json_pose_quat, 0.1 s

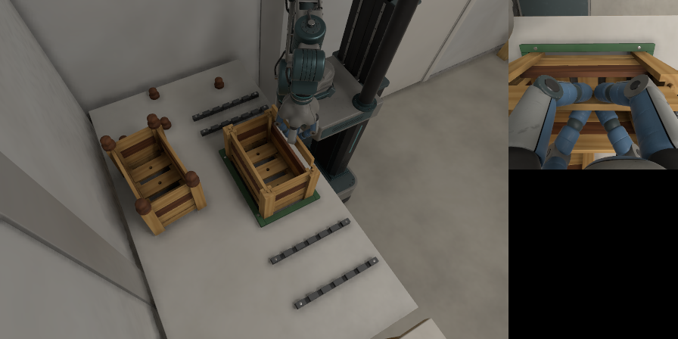R 305 247 200, 0 0 -100, 71 71 0, 12, tips 0 -15 156, 15 0 156, 0 16 156, -16 0 157. Base. Camera 683 710 979, -24 -45 -86, -89 46 1
{"arm": {"position": [0.305, 0.247, 0.200], "rotation": [0.001, 0.382, 0.924, 0.001], "gripper": 0.012, "thumb": [0.000, -0.015, 0.156], "index": [0.015, 0.000, 0.156], "middle": [0.000, 0.016, 0.156], "ring": [-0.016, 0.000, 0.157]}, "base": [0.000, 0.000, 0.000]}

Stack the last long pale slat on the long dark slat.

{"arm": {"position": [0.305, 0.247, 0.199], "gripper": 0.000, "thumb": [-0.001, 0.007, 0.143], "index": [-0.017, -0.001, 0.132], "middle": [-0.002, -0.018, 0.132], "ring": [0.020, 0.000, 0.131]}}
